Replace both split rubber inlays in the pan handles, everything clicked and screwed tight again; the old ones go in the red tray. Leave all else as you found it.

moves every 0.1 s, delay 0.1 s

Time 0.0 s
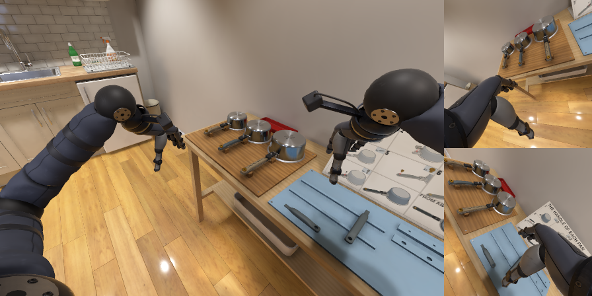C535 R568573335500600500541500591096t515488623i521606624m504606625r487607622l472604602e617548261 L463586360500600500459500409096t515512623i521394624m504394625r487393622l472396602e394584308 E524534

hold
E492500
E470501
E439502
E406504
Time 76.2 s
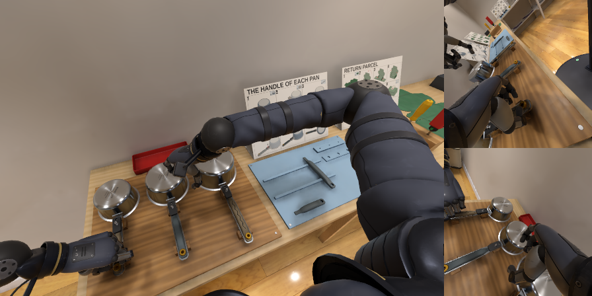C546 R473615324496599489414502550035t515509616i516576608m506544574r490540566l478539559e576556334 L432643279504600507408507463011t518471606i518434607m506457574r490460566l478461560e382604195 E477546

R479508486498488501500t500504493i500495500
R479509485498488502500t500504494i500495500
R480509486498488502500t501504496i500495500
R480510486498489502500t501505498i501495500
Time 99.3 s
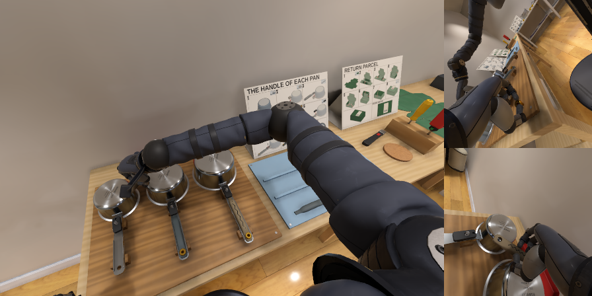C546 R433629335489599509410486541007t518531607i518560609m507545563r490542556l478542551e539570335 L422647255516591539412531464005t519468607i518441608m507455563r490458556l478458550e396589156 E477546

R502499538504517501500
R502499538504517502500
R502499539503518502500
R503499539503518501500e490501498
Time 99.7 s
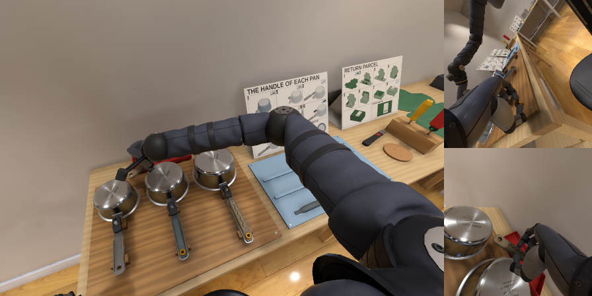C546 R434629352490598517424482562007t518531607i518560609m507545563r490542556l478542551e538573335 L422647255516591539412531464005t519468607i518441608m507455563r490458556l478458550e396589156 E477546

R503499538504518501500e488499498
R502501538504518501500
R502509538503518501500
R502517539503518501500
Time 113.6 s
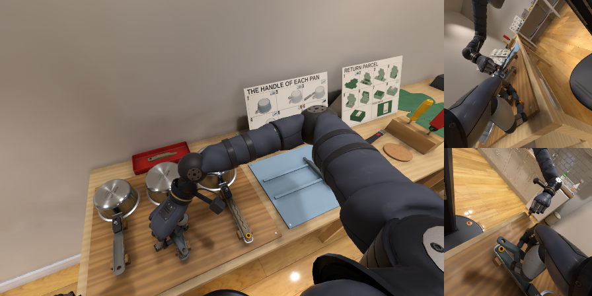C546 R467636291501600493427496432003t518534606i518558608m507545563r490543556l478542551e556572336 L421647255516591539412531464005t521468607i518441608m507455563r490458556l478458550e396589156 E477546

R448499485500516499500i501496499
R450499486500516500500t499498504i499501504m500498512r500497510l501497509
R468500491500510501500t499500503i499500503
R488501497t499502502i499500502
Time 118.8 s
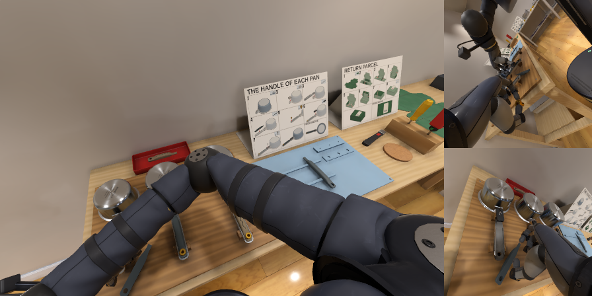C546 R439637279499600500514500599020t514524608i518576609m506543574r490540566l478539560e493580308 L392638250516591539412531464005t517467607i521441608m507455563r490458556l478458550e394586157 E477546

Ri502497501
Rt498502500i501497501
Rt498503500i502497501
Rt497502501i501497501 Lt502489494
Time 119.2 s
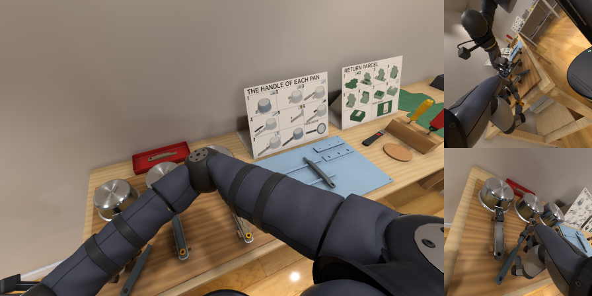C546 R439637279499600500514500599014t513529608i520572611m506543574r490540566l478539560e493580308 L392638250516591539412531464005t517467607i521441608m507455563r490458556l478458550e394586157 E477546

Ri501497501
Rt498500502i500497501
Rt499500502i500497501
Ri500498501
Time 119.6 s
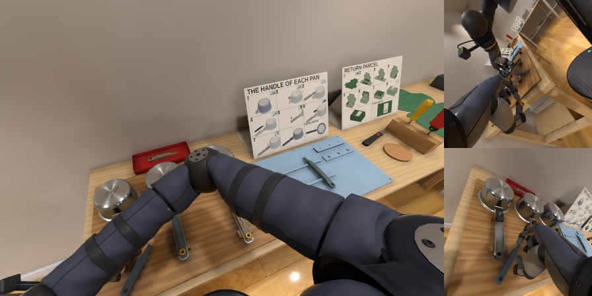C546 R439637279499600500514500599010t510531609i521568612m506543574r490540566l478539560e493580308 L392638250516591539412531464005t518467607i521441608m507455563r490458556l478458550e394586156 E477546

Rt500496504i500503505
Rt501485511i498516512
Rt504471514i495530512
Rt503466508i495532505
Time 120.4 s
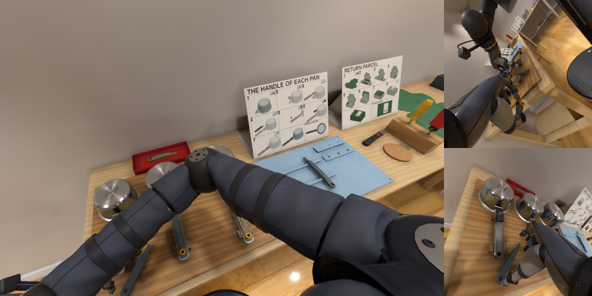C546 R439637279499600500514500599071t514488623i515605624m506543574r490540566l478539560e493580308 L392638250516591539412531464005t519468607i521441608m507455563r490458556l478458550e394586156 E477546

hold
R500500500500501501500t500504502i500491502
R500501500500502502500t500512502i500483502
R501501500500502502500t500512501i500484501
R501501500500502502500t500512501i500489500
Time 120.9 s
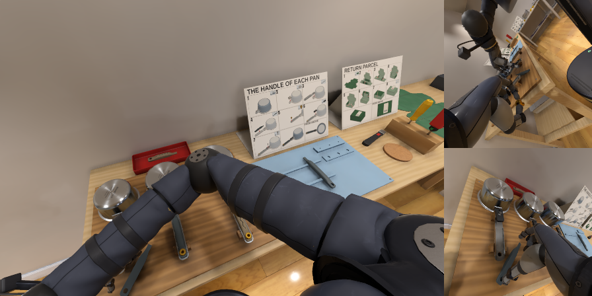C546 R438637279498600500516500599059t515494624i515593626m506543574r490540566l478539560e493580308 L392638250516591539412531464005t519468607i521441608m507455563r490458556l478458550e394586157 E477546

R501501500501502503500i500489500
R501501499501502503500i500490500 Lt502488494
R501502499500503503500t500502498i500496500e500500500
R500502500500503503500t500507499i500497500
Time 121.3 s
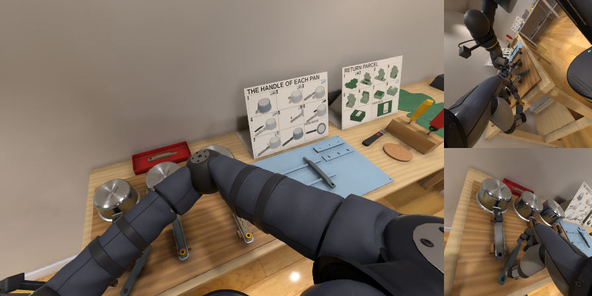C546 R439638279494600501519500598043t515504625i515579626m506543574r490540566l478539560e494581308 L392638250516591539412531464005t519468607i521441608m507455563r490458556l478458550e394586156 E477546

R500502500501503504500t500509500
R501502500501503504500t500506500i500499500
R501502500500504504500i500494499m500500499l501500499
R501502499500504503500i500499500m501500500l501500500
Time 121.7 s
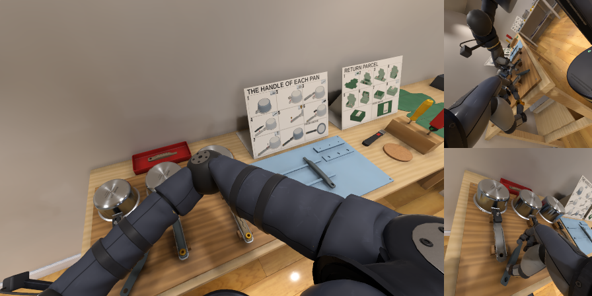C546 R439639279488599502523500597034t515512625i515578626m506543574r490540566l478539560e494582308 L392638250516591539412531464005t520468607i521441608m507455563r490458556l478458550e394586157 E477546

R501502499501503503500t500503500
R500501500501503503500i500498500
R500501500500502503500t500509499i501491499m500500498r500501498l500500498
R501501500500502502500t500502500i500502500m499500500r500500501l499500500
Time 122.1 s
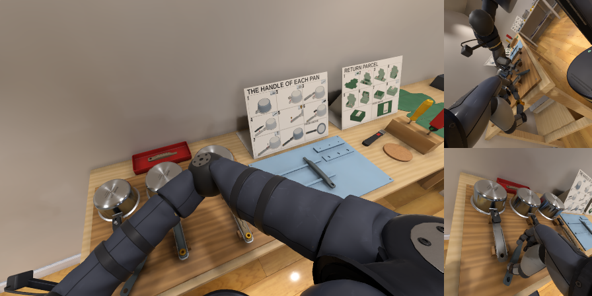C546 R438639279484599504528501596030t515514625i515575625m507543574r490540566l479539560e495584308 L392638250516591539412531464005t520468607i521441608m507455563r490458556l478458550e394586157 E477546

R501501500500502502500r500500501l500500501
R500501500500501502500l500500501
R500501500500501502500
R501501500501502502500e499498500
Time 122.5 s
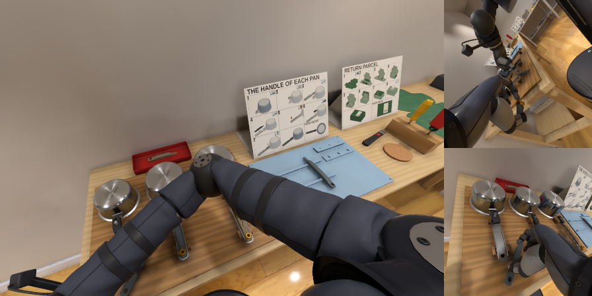C546 R438640279481598504530502595029t515516625i515578626m506543574r490540566l479539560e495585308 L392638250516591539412531464005t520468607i521441608m507455563r490458556l478458550e394586156 E477546

hold
R500500500500500500500
R500500500
hold
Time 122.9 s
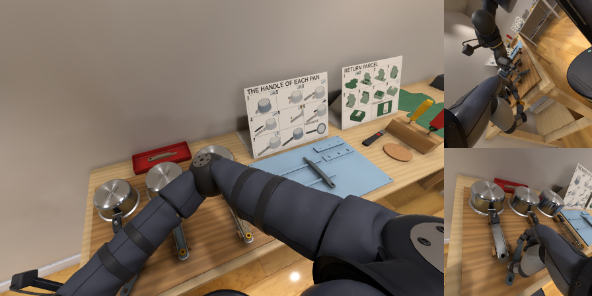C546 R438640279480598505531502595030t515516625i515578626m506543574r490540566l479539560e495584308 L392638250516591539412531464005t520468607i521441608m507455563r490458556l478458550e394586157 E477546

hold
R498507499500499501500e502509497
R496515499501499502500e504518494
R497518499e506522493
R499516499e507521493
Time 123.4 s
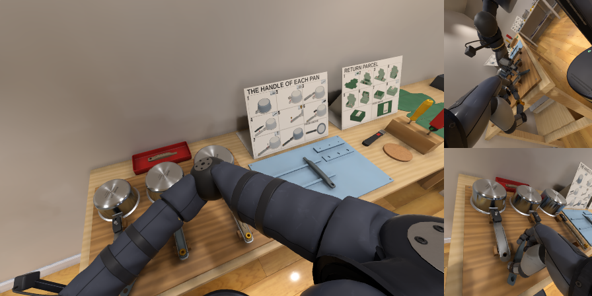C546 R437643278479598505530502595030t515516625i515578626m506543574r490540566l479539560e496588307 L392638250516591539412531464005t520468607i521441608m507455563r490458556l478458550e394586157 E477546

R500514500e508520494
R502513499e508518494
R504508499
R506502498
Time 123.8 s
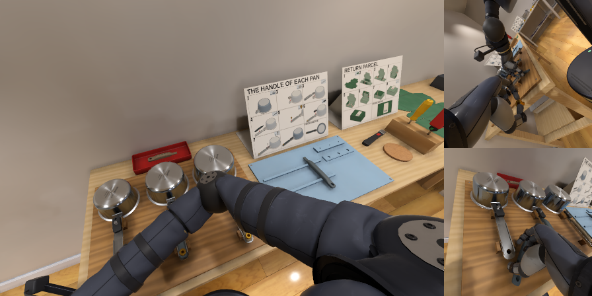C546 R437649278478598505530501595030t515516625i515578626m506543574r490540566l479539560e499596304 L392638250516591539412531464005t520468607i521441608m507455563r490458556l478458550e394586156 E477546

R507499498e500495505
R507498498e499491506
R507497498e499491506
R507497498e499493505
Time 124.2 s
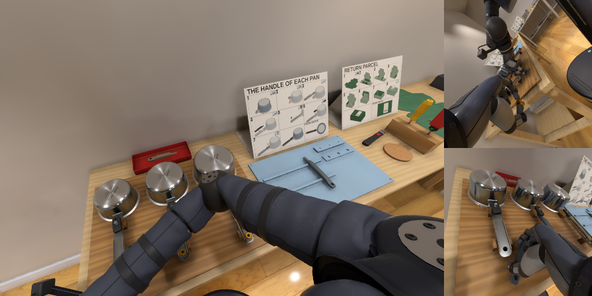C546 R440650277478597506530501595030t515516625i515578626m506543574r490540566l479539560e499595305 L392638250516591539412531464005t520468607i521441608m507455563r490458556l478458550e394586156 E477546

R507497497e499494504
R507497497e500494504
R507498498e500494504
R507499498e500495504
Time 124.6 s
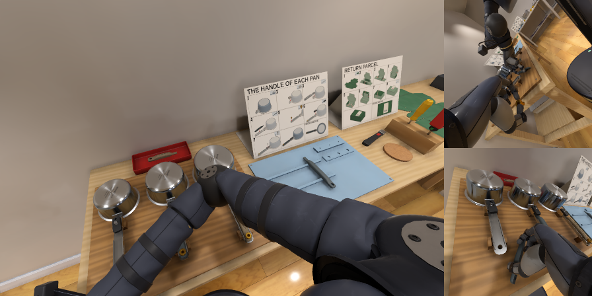C546 R443648276478597505530501595030t515516625i515578626m506543574r490540566l479539560e499592307 L393638250516591539412531464005t520468607i521441608m507455563r490458556l478458550e394586156 E477546

R508500497e500495503
R507498497i499499500e500495503
R505492498e497488504
R504486499e494482505
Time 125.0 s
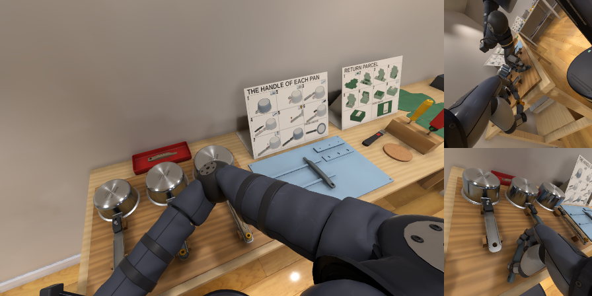C546 R446648275478597506530501595030t515516625i515578626m506543574r490540566l479539560e499590308 L392638250516591539412531464005t520468607i521441608m507455563r490458556l478458550e394586156 E477546

R502482499e493478506
R501482499500499500500e494480505
R500488500500496499500e499490504
R500496501500492498500e503499503
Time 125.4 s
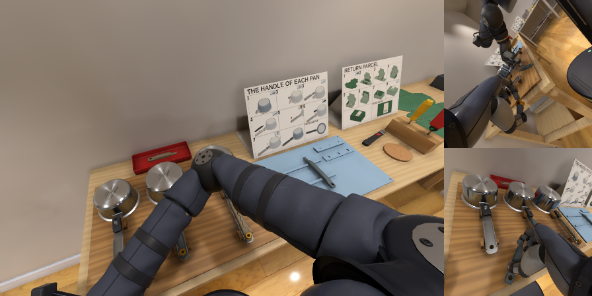C546 R447641275478597506530501596030t515516625i515578626m506543574r490540566l479539560e496582310 L392638250516591539412531464005t520468607i521441608m507455563r490458556l478458550e394586156 E477546

R501500501501488498500e506503504
R501501501502484497500e507503505
R500500501503483497500e508503506
R500500501503483497500e508503506 Li500511494
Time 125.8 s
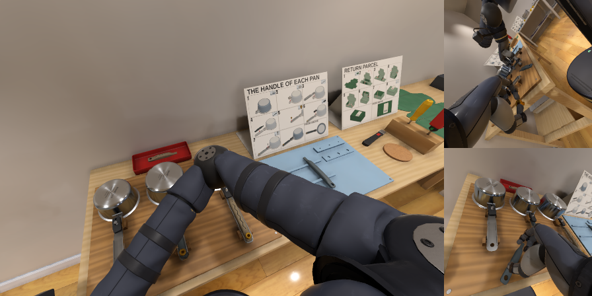C546 R447640275481598503513499599030t515516625i515578626m506543574r490540566l479539560e498582312 L392638250516591539412531464005t520468607i521441608m507455563r490458556l478458550e394586156 E477546

R500500501502482497500e510504507
R500500501502482497500e511504508
R500500501502483497500e511504507
R500500500502483497500e511504507
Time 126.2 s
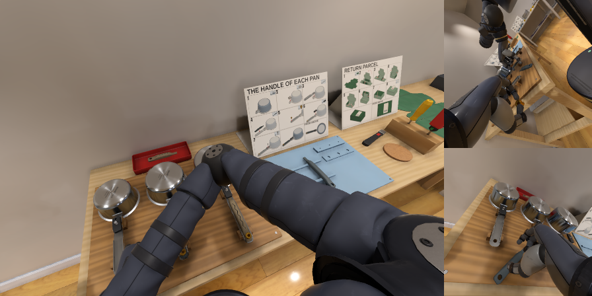C546 R447640276485599502487496599030t515516625i515578626m506543574r490540566l479539560e502584315 L392638250516591539412531464005t520468607i519441608m507455563r490458556l478458550e394586157 E477546

R500500501502483498500e512503508
R500500501502482498500e513503508
R500500501502482497500e514504507
R500500500502483497500e514505507
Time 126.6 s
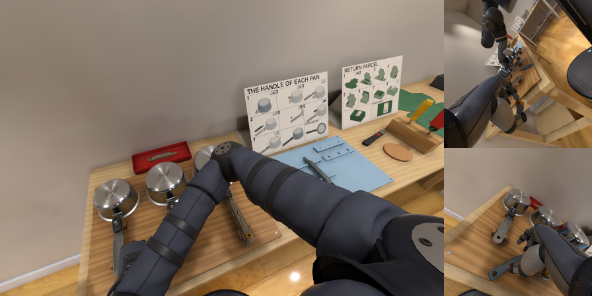C546 R447640276488599502462494592030t515516625i515578626m506543574r490540566l479539560e507585318 L392638250516591539412531464005t520468607i519441608m507455563r490458556l478458550e394586157 E477546

R500500500502483497500e514504507
R500501501502483497500e515504508
R500500501502483497500e515504507
R500500501502482497500e515504507
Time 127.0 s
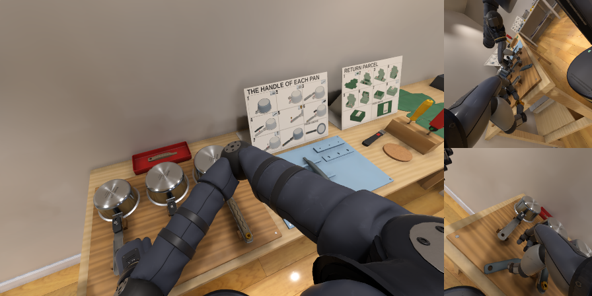C546 R447641276493600502439494579030t515516625i515578626m506543574r490540566l479539560e513587321 L392638250516591539412531464005t520468607i519441608m507455563r490458556l478458550e394586157 E477546

R500500501502482498500
R500500500502483498500
R500500500502483497500
R500500500502483497500
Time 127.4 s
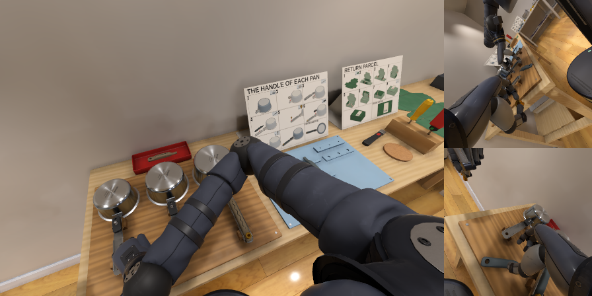C546 R447640276496600504421494560030t515516625i515578626m506543574r490540566l479539560e518586324 L392638250516591539412531464005t520468607i519441608m507455563r490458556l478458550e393586156 E477546

R500500501502483497500
R500500501502484497500e505484508
R501500501501488498500
R500500500500492499500
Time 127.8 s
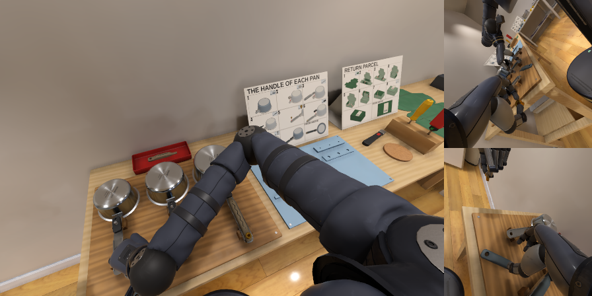C546 R447641277499600507408497539030t515516625i515578626m506543574r490540566l479539560e520580327 L392638250516591539412531464005t520468607i519441608m507455563r490458556l478458550e393586156 E477546

hold
R500500500500499500500
Lt499488493i501510494
hold
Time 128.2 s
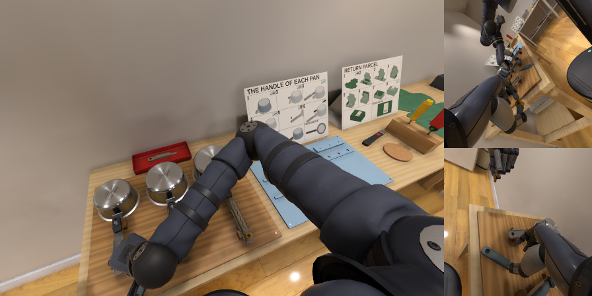C546 R447641277500600507405498532030t515516625i515578626m506543574r490540566l479539560e521578328 L392638250516591539412531464005t520468607i519441608m507455563r490458556l478458550e394586156 E477546

hold
Rt499499500i500502500
Rt499493501i500508501
Rt499485501i500516501
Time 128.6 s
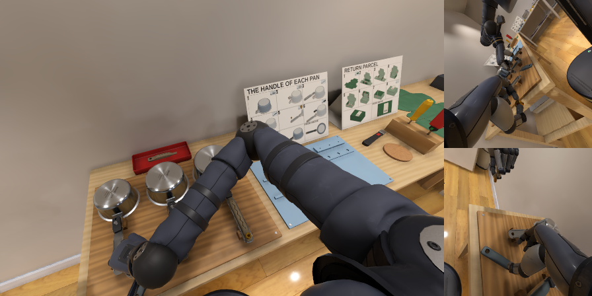C546 R447641277500600507405497532031t515515625i515579626m506543574r490540566l479539560e521578328 L392638250516591539412531464005t520468607i518441608m507455563r490458556l478458550e394586156 E477546

Rt501481500i501523498
Rt501482498i501516498
Rt501486497i501511497
Rt500491498i500505499
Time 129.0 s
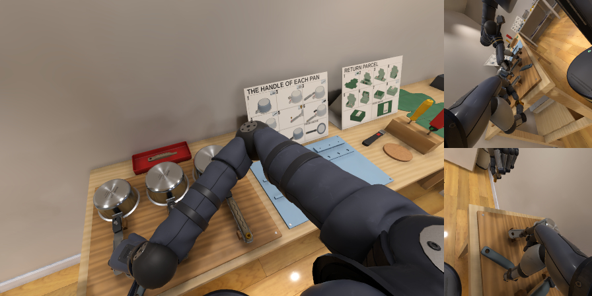C546 R447641277500600507405497532063t515494625i515602625m506543574r490540566l479539560e521578328 L392638250516591539412531464005t520468607i518441608m507455563r490458556l478458550e394586156 E477546

hold
hold
hold
R501498500t500512502i500492502
R501497500i500489502
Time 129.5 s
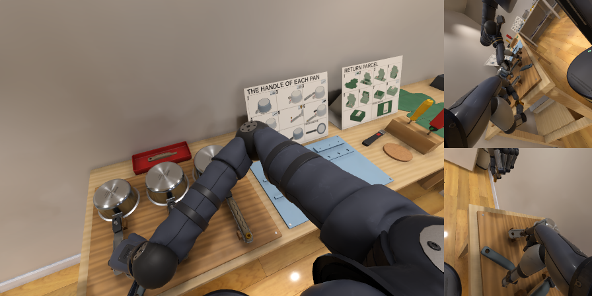C546 R447641277500600507405497532072t515488623i515606624m506543574r490540566l479539560e521578328 L392638250516591539412531464005t520468607i518441608m507455563r490458556l478458550e394586156 E477546

R501497500t500513501i500488501
R500497500t500509496i500489494
R500496500t500509491i500490490
R501496500t500511484i501488483
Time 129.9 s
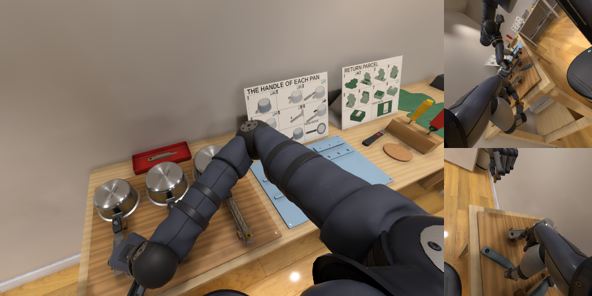C546 R448640277500600507405497532049t516503624i515590625m506543574r490540566l479539560e521578328 L392638250516591539412531464005t520468607i518441608m507455563r490458556l478458550e394586156 E477546

R501497500t500510485i501489487
R501497500t501512490i501489492
R501497500t501509497i500497500
R501497500t500504499i500497499m501500499r500500499l500500499
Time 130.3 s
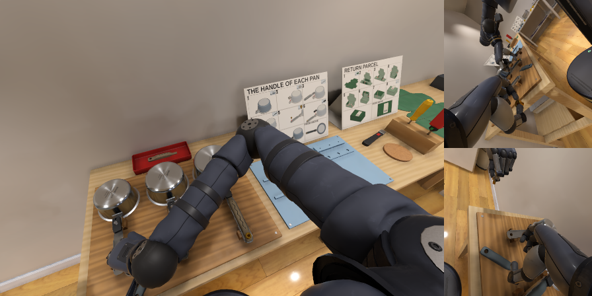C546 R448638277500600507405497532027t516517608i516575608m506543574r490540566l479539560e521577329 L392638250516591539412531464005t520468607i518441608m507455563r490458556l478458550e394586156 E477546

R501500500i500497500m501500500r500500499l501500500
R502503500t500501499i501495499r499500500
R502505499m500500501r500500501 Lt498488493i502511494
R502505499t501504500
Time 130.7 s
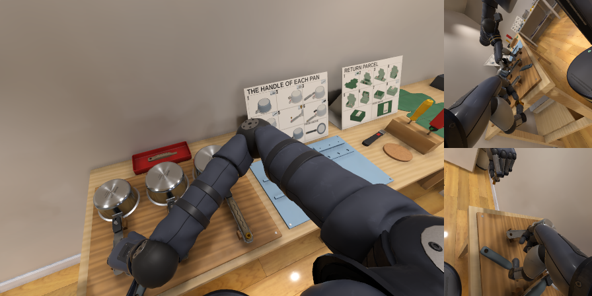C546 R448638277500600507405497532021t516521607i517571608m507543574r490540566l479539559e521577329 L392638250516591539412531464005t520468607i518441608m507455563r490458556l478458550e394586157 E477546

R501505500t500502499i500498499m499500500r500500499
R501505500t501502500i500499500r500500499
R501505500t500501500i500498500
R502505500500501500500t501504499i501495499m500500497r500501498l500500498e498500499
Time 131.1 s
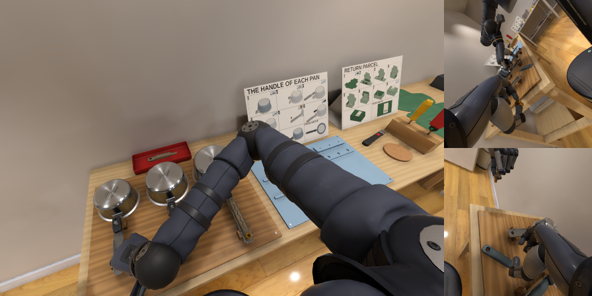C546 R449640276500600507405497532016t517525606i517568607m506543574r490540566l479539560e522578328 L392638250516591539412531464005t518467607i518440608m507455563r490458556l478458550e394586156 E477546

R502505500t500501500i500501500m500501500r500500501l499500500
R501505499r500500501
R501504499m500500502l500500501
R501503500t500499501
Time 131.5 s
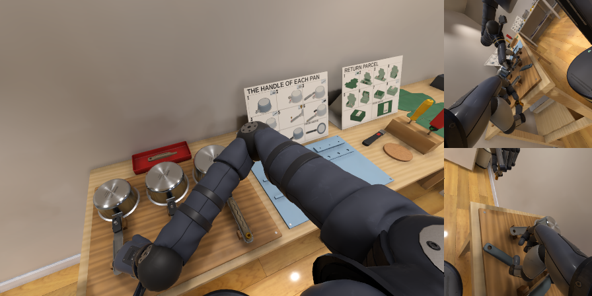C546 R449642276500600507406498533014t517527606i517568607m506544573r490540566l478539559e522579328 L392638250516591539412531464005t518467607i518440608m507455563r490458556l478458550e394586156 E477546

hold
R500502500t500499500
R501503500
R501503500
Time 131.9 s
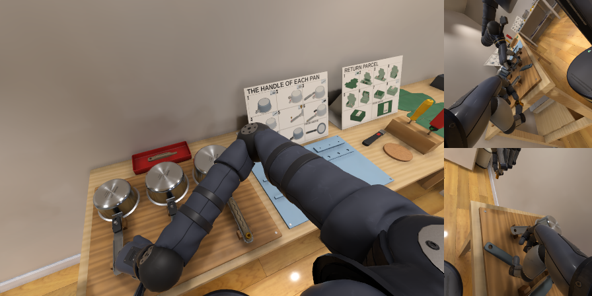C546 R450643276500600507406497533015t517526607i517569607m506543574r490540566l478539560e522580328 L392638250516591539412531464005t518467607i518440608m507455563r490458556l478458550e394586156 E477546

R501502500
R501502500
R501503500
hold
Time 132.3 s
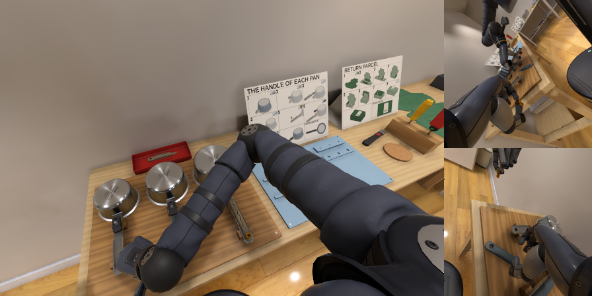C546 R450644276500600507406497533016t517525606i517569607m506543574r490540566l478539560e522580328 L392638250516591539412531464005t518467607i518440608m507455563r490458556l478458550e394586156 E477546

R500501500
hold
hold
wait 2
R502507496501500500500
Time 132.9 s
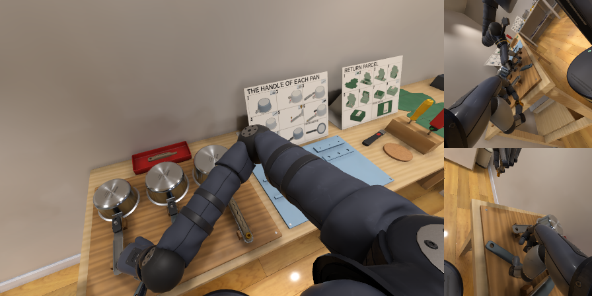C546 R450645276500600507406497533016t517525606i517569607m506543574r490540566l478539560e522581328 L392638250516591539412531464005t518467607i518440608m507455563r490458556l478458550e394586156 E477546

R503513493
R503515492
R503515494500501500500
R502513497
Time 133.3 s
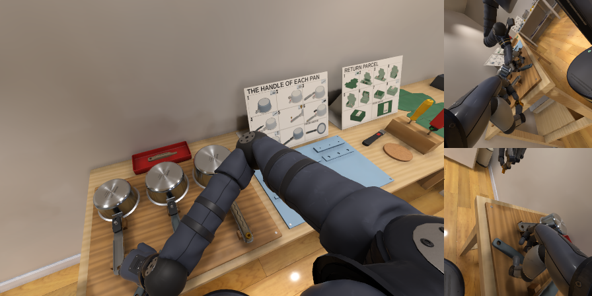C546 R451650274500600508406497533016t517525606i517569607m506543574r490540566l478539560e522584326 L392638250516591539412531464005t518467607i518440608m507455563r490458556l478458550e394586156 E477546

R501511499e504511497
R500506500e504508498
hold
hold
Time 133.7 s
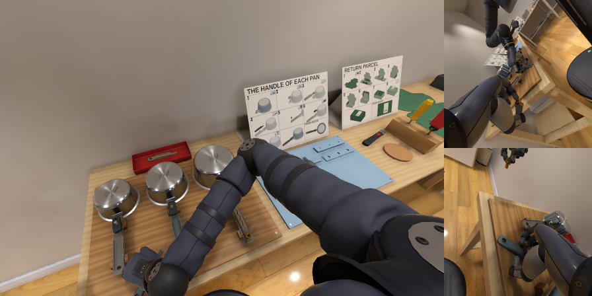C546 R451654273500600508406497534016t517525606i517569607m506543574r490540566l478539560e523589325 L392638250516591539412531464005t518467607i518440608m507455563r490458556l478458550e394586156 E477546

hold
R500501501t500505500i500496500
R500502501
Ri500496500
R500500500i500495500
Rt500501500
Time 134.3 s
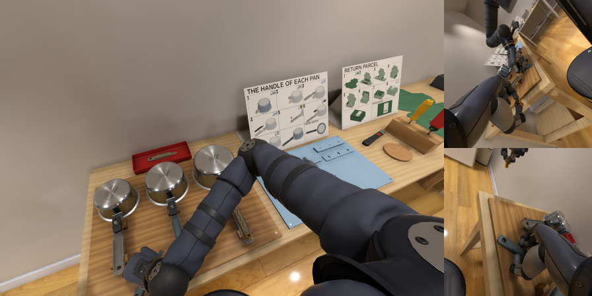C546 R451655273500600508406497534010t517530606i517565607m506543574r490540566l478539560e523589325 L392638250516591539412531464005t518467607i518440608m507455563r490458556l478458550e394586156 E477546

Rt500501500i500495500
Rt500502500i500501500
Rt500499500i500499500
Rt501502498i501496498m500500499r500500499l500500499
Rt501506497i501492497m500500497r500500497l501500497
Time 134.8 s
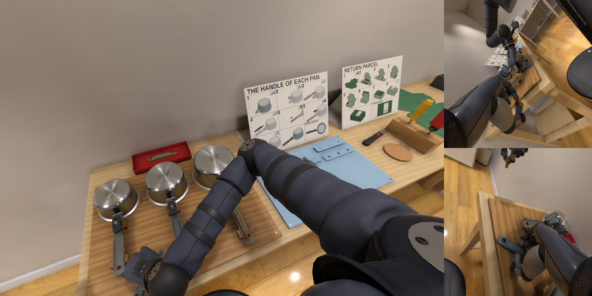C546 R451654273500600508406497534007t517531606i518563608m506543574r490540566l478539560e523589325 L392638250516591539412531464005t518467607i518440608m507455563r490458556l478458550e394586156 E477546

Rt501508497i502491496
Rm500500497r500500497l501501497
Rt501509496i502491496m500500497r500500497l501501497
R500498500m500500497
